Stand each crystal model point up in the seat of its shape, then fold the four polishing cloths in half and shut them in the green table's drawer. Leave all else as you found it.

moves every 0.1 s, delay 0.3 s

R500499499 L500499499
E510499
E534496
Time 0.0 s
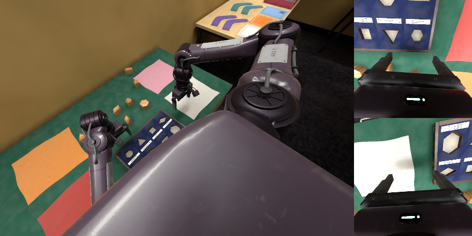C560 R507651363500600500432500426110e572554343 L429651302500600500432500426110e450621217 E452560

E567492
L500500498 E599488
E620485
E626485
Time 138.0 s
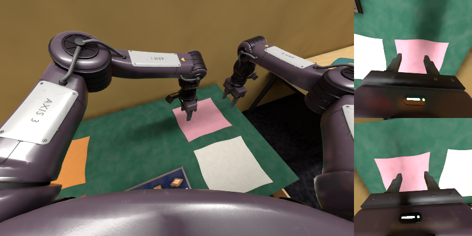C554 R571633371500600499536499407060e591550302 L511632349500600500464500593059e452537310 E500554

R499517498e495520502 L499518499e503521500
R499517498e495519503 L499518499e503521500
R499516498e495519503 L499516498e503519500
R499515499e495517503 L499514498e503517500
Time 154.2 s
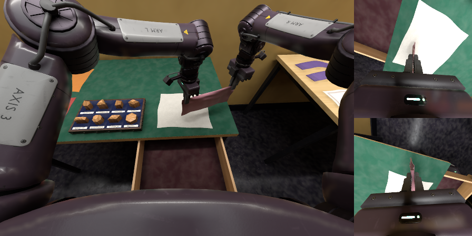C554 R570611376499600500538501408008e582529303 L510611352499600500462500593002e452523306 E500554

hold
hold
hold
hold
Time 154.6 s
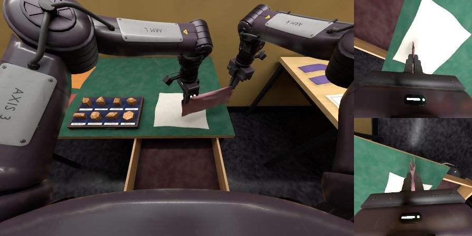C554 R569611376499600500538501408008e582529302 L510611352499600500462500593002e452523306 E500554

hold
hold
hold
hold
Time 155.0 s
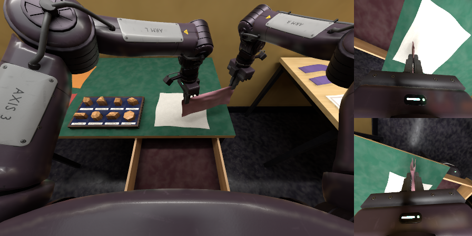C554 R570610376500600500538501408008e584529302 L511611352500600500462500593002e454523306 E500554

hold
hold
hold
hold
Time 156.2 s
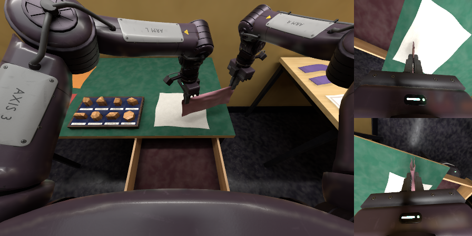C554 R570610376499600500538501408008e583529302 L511611352499600500462500593002e454523306 E500554

R497499494500501500500 L496499496500501500500
R494499489500503499500 L492499493500502499500
R489499483500504499500 L486499490501503499500
R485499477500504500500e510492492 L481499486500504500500
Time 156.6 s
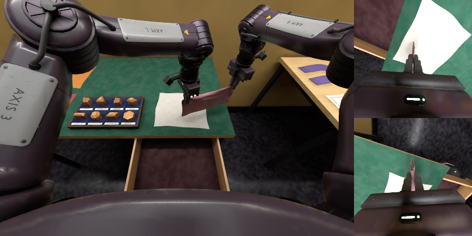C554 R570610376499600500538501408008e583529302 L511611352499600500462500593002e454523306 E500554

R482499473500504500500e512491490 L479499483500505500500
R481499470500505500500 L477499482500505500500
R480499469500506500500 L476499482499505500500
R479500470500506501500e507493492 L476499483499506500500
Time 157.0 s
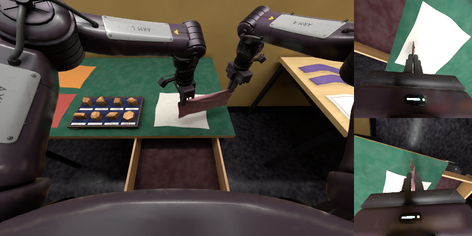C554 R566611370500600500533500406008e588526299 L505611348500600500467500594002e446521305 E500554

R479500470499506501500e504491493 L476499483500506500500
R479499469499506500500 L475500482500505500500
R479499469500505500500 L476500481500505500500
R479499470500505500500e502496496 L477499482500506500500
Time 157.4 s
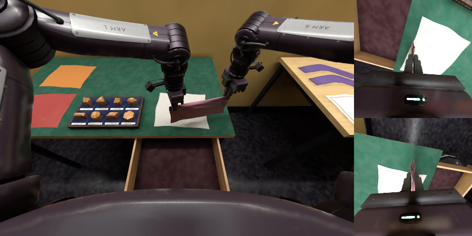C554 R558611357500600501525501403008e595523294 L495611341500600500475500597002e433519304 E500554

R479499469500506500500e498491496 L477499482500506500500e479496491
R479499469500506500500e498494498 L477500482499506500500e479496490
R479499470500506500500e499498500 L477500482500506500500
R479500470499505500500 L477500482500506500500
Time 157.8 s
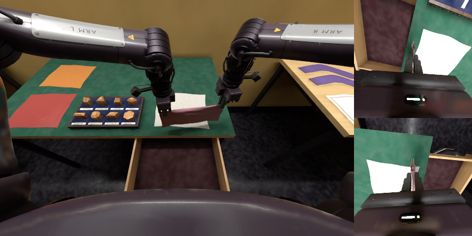C554 R549611344500600501517501401008e598521291 L485610333500600500483500599002e421517301 E500554

R479501470499505500500 L478500483500506500500
R481503472500505500500 L480503484499505501500
R484508477500504501500 L483508486499504501500
R488514482500503501500 L488514489500503500500
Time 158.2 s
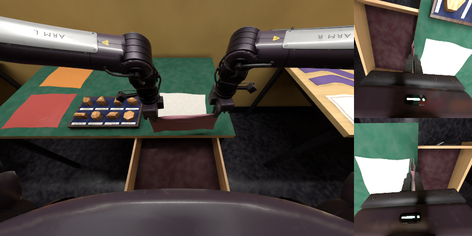C554 R539611331500600501508501400008e598520291 L475611326501600500492500600002e411516296 E500554

R493521488 L493521493500502500500
R497527494500501500500e494510509 L496527496
R499530497 L499530497500501500500
R499531498 L500531497e505513510
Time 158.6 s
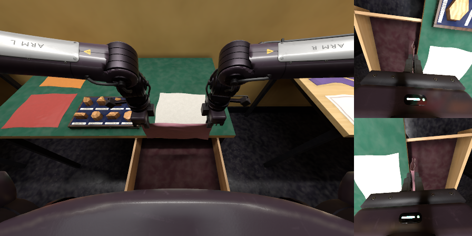C554 R533615321500600500501500400008e597522293 L468615320500600500498500600002e404518293 E500554

R500531498e498522510 L500531498e506513510
R501531498 L500531498501500500500e505515510
R501531497 L501531497
R500530497 L500529496
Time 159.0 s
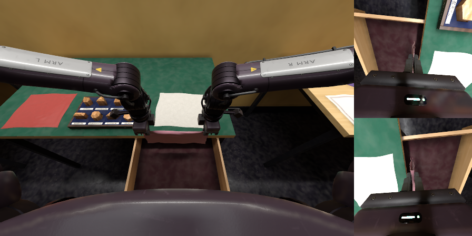C554 R531628319500600500500500400008e595527297 L467628319500600499500501600002e405524296 E500554

R500526495 L500526495
R500520494 L500521494
R500511496 L500511496e500512503
hold
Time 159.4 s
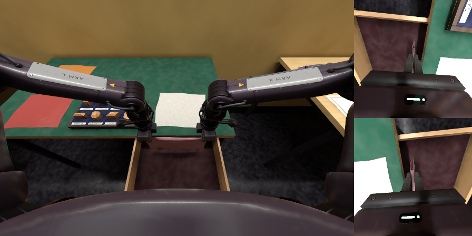C554 R531642318500600500500500400008e593536300 L467642318500600500500500600002e408532300 E500554

L500499499
hold
hold
hold
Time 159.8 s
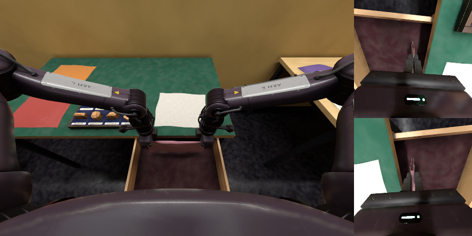C554 R532648317500600500500500400008e593540301 L467648317500600500500500600002e408536302 E500554

R501499499
R502499500 L501500500
hold
hold
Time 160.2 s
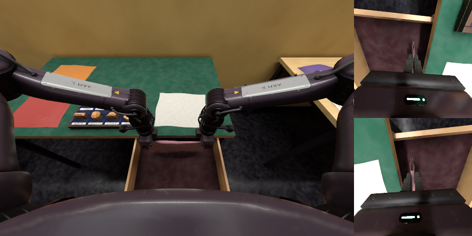C554 R532648317500600500500500400008e593540301 L467648317500600500500500600002e408536302 E500554

L500499499
hold
hold
R500504495 L500504495e499508501
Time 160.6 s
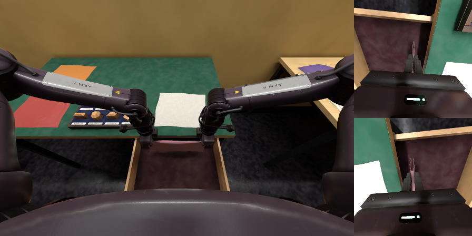C554 R532648317500600500500500400008e593540301 L467648317500600500500500600002e408536302 E500554

R500509491 L500509491e494517500
R500511489 L500511489
R500511489 L500511489
R500510488 L500510488
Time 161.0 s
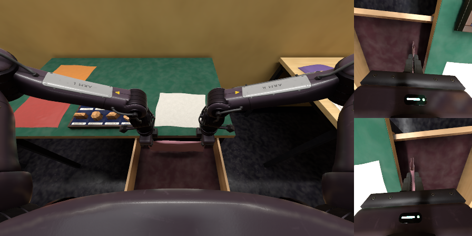C554 R532649317500600500500500400008e593540301 L467649317500600500500500600002e408538302 E500554

R500510488e498505502 L500510488
R500510487e498503502 L500510487
R500509487e497505502 L500510487
R500509488e502512500 L500509488e497513499
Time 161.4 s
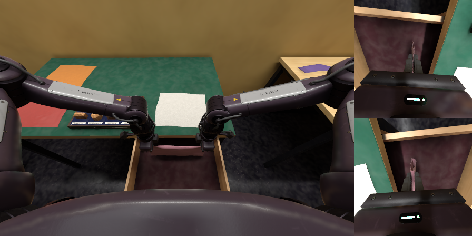C554 R532653312500600500500500400008e593543302 L467653312500600500500500600002e407543302 E500554

R500509488e506518498 L500508487e495518498
R501509487e504516498 L500508487e495515499
R500508487 L500509487e499510500
R500509487 L500509487
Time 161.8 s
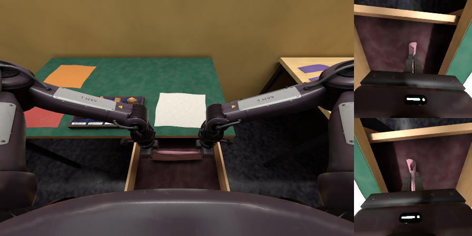C554 R532658307500600500500500400008e593546302 L467658307500600500500500600002e406547303 E500554

R500509487 L500509487
R500509487 L500509488
R500509488 L500509487
R500509487 L500508487
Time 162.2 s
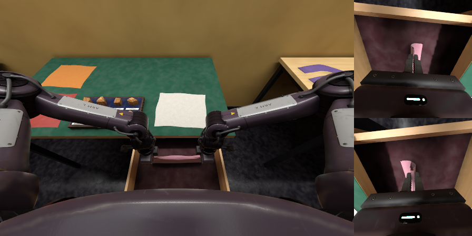C554 R532662302500600500500500400008e594552302 L467662301500600500500500600002e406552302 E500554

R500508487 L500508487
R500508487 L500509487
R500509487 L500509487
R500509487e504517495 L500509487e496516496
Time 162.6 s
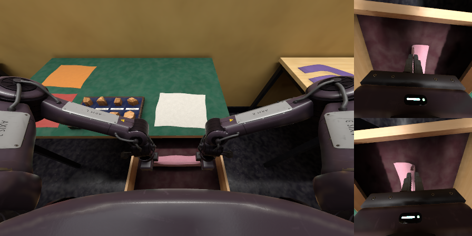C554 R532667296500600500500500400008e593556302 L467667296500600500500500600002e406556302 E500554

R500509487e505518494 L500509488e495517495
R501509488 L500509488
R501509488 L500508487
R500509487 L500508487
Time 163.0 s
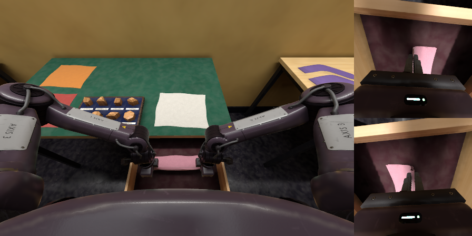C554 R532671291500600500500500400008e594561301 L467671291500600500500500600002e406561302 E500554

R500508487 L500509488
R500508488 L500508488
R500507490e501510497 L500507489e498510496
R500505492e504511495 L500505491e496511494
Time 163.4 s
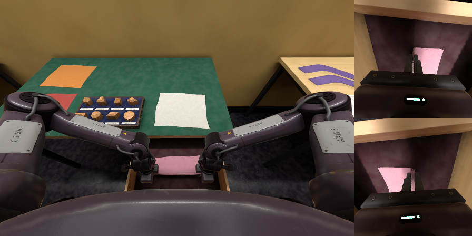C554 R532675286500600500500500400008e594566300 L467675286500600500500500600002e406566301 E500554

R500503494e505509495 L500503495e495509495
Re503505497 L500502497e497505497
R500500499
hold
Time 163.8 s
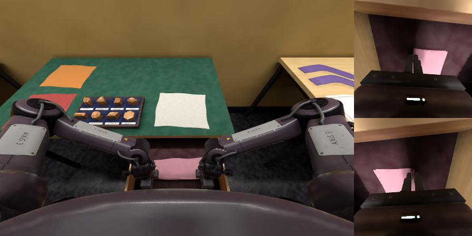C554 R532678281500600500500500400008e594570299 L467678281500600500500500600002e405570299 E500554

R500500499
hold
hold
R500499499500500500512 L500499499500500500518
hold
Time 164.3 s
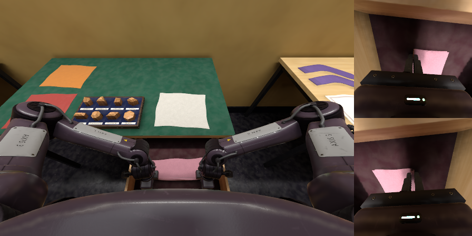C554 R532679281500600500500500400008e595571298 L467679281500600500500500600002e405572299 E500554

hold
hold
hold
hold
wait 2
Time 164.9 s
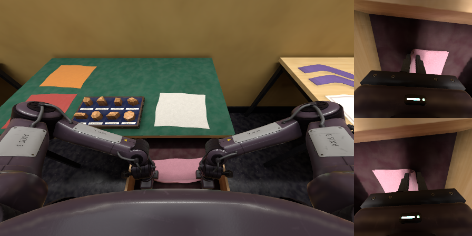C554 R532679281500600500500500400020e595571298 L467679281500600500500500600020e405572299 E500554

R500500499500500500520 L500500499500500500520
R500500498 L500500498
R500499496 L500499496
R500498493 L500498494
R500498492 L500497492
R500497492 L500497491
R500496492 L500496492
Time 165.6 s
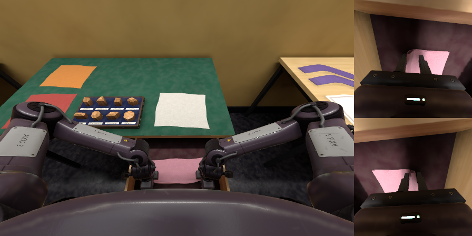C554 R532678280500600500500500400020e595571298 L467679280500600500500500600039e405572298 E500554

R500494493 L500494493
R500492493 L500492494
R500491493 L500491493
R500489492 L500489492
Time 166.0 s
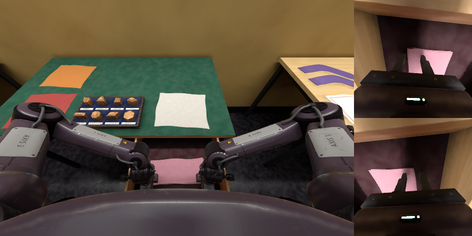C554 R532677277500600500500500400040e595572298 L467677277500600500500500600040e405572298 E500554

R500486493 L500486493
R500482496 L500482496
R500477500 L500477500
R500478502 L500478502
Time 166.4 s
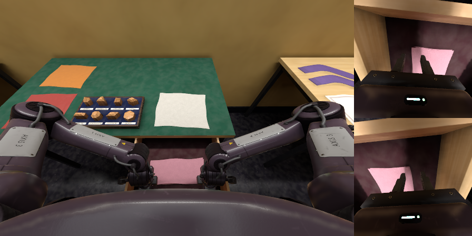C554 R532673274500600500500500400040e595571298 L467673274500600500500500600040e404571298 E500554

R500488501 L500488501
R501497500
hold
hold
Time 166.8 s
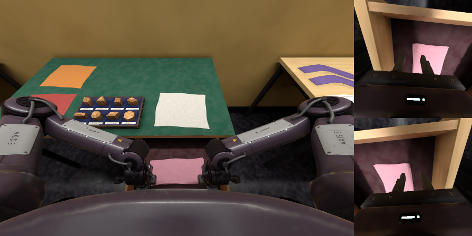C554 R532664274500600500500500400040e596567299 L467664274500600500500500600040e404567299 E500554

R499494504e499492503 L500494504e500492502
R499487510500500500509 L500486511500500500509
R499479518 L501478519
R499473524500500500515 L501472526500500500515
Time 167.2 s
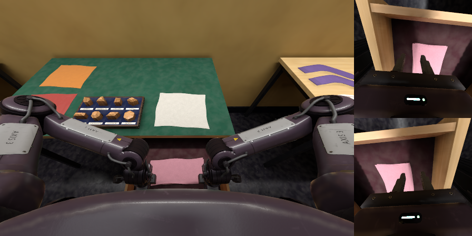C554 R532664274500600500500500400040e596566298 L467664274500600500500500600040e404567299 E500554

R498470529 L501468531
R499469532e505473499 L500468533e493472496
R499470535e501465500 L500470536e498466498
R499472538e500468499 L500472539e499468498
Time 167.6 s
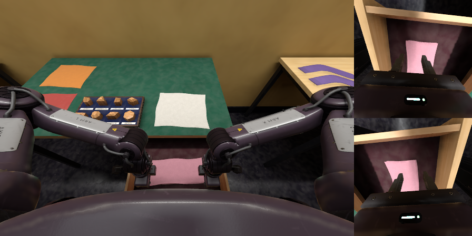C554 R532655282500600500500500400055e598558299 L468655282500600500500500600053e402558300 E500554

R500474539e500478498 L500473540e499474497
R500475538e498478498 L500475540e504473499
R500477539e494475500 L501478541e508476501
R501481540e493482501 L502482542e510486504
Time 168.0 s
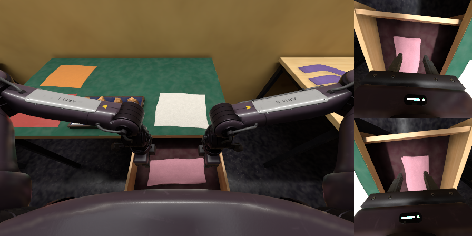C554 R531642298500600500500500400055e599545298 L468641298500600500500500600055e400545298 E500554

R503487542501501500500e492491503 L503489544501501500500e513494507
R504493544 L504495546e518497510
R505497545500501500500 L505498546500501500500
R505499545500502500500 L506499546500502500500
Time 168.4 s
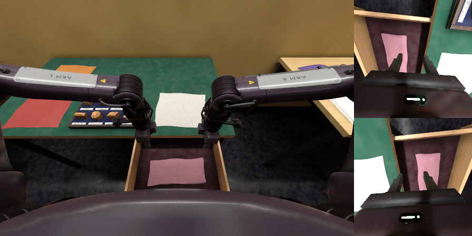C554 R532632315500600500500500400055e598536298 L468632317500600500500500600055e402536299 E500554

R505499546 L506499547501502500500
R504499545501501500500 L505499547
R504499545501502500500e475500512 L505499546501501500500
R505499545 L505499546501502500500
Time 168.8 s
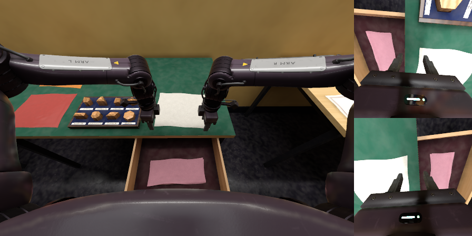C554 R534630336500600499498499400055e593535300 L470630338500600499502501600055e411535303 E500554

R505498543501501500500 L505499544e540504511
R504499538501502500500 L505499540501501500500
R503499528 L503498531
R502499518 L502499520
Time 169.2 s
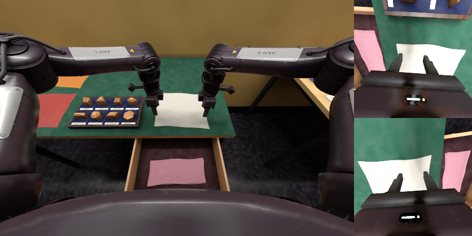C554 R536630356500600500496500400055e583535305 L473630359500600500505500600055e424536308 E500554

R501499508 L500499509
R499499501
hold
hold
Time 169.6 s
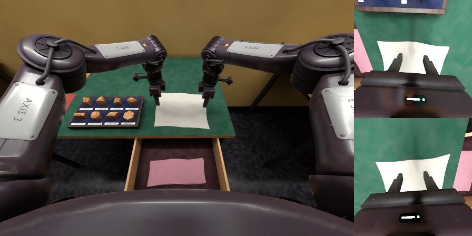C555 R537630370500600500494500400055e574537308 L474630373500600500506500600055e438539310 E500554

hold
hold
hold
R500500498 L499500497
hold
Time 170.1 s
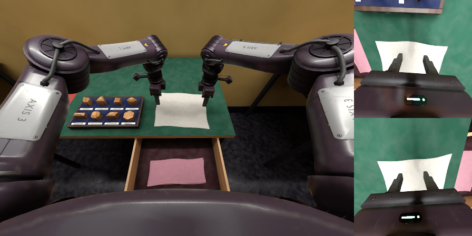C554 R537630371500600500494500400055e573537308 L474630374500600500505500600055e439539311 E500554

R500499498
L500499498
hold
R501502498 L499502498
R501508498 L499508498
R501516498 L499516498
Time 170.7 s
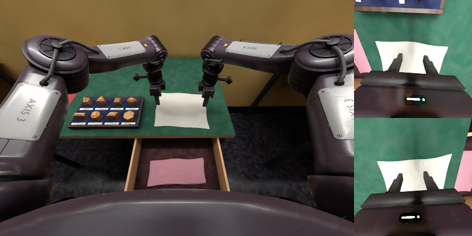C554 R537630371500600500494500400055e573537308 L474630374500600500505500600055e438539311 E500554

R502523499 L499523498499501500500
R502525498499500499500 L498525498
R502523498 L498523498
R500518498 L499518498
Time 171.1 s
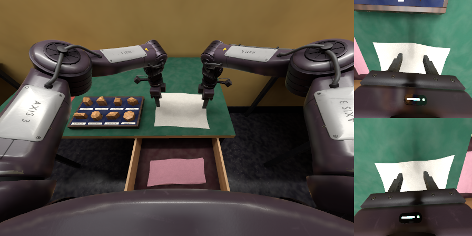C554 R538635371500600500494500400055e573540309 L474635374500600500506500600055e439541311 E500554

R500512498 L499511497
R500505498 L500505498
hold
R500500499
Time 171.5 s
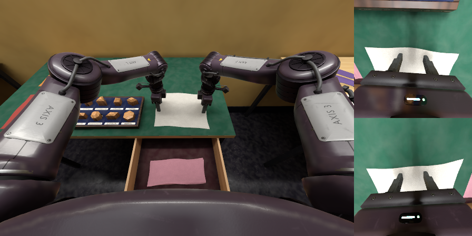C555 R538645370501600499494499400055e571546309 L474645374500600499506501600055e441548311 E500554

L499499498
R500499498
hold
hold
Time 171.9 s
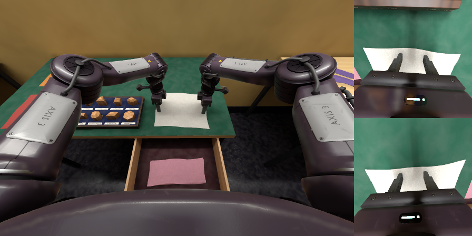C554 R538646370501600499494500400055e571547310 L474646374500600499506501600055e441549312 E500554

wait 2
R500500499
L499501498
R500501498 L499502498
L500502498
R500501498 L500502498
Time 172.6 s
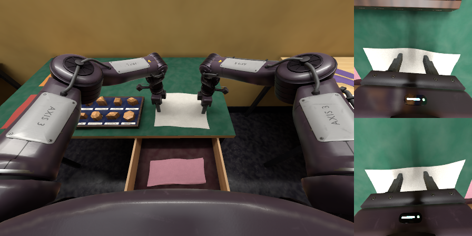C554 R538646370501600500494500400055e571547310 L474646374500600499506501600055e441549312 E500554

L499502497
R500500499
R500501499
R500501499500500500493 L499502498500500500490
